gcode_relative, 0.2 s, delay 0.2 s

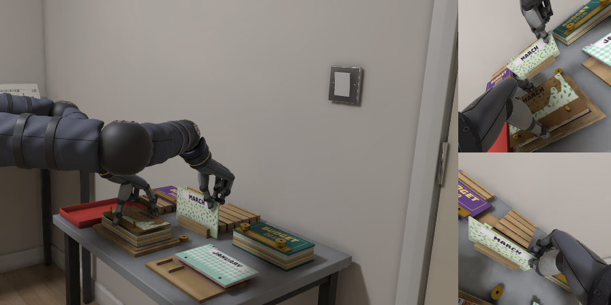R 674 -132 95, 3 4 -100, 98 19 3, 0, tips 15 41 124, 23 53 125, 6 53 125, -10 43 56, -22 42 51. L 498 -47 56, 2 -5 -100, -98 -18 -1, 93, tips 14 8 124, 24 -100 125, 6 -100 126, -10 -41 59, -21 -41 53. Base. Camera 104 -1150 482, 50 84 -21, 86 -51 4

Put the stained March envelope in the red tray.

T2 G91 G1 X0.1 Y0.0 Z9.1 A0.0 B0.0 C0.0 S77.0
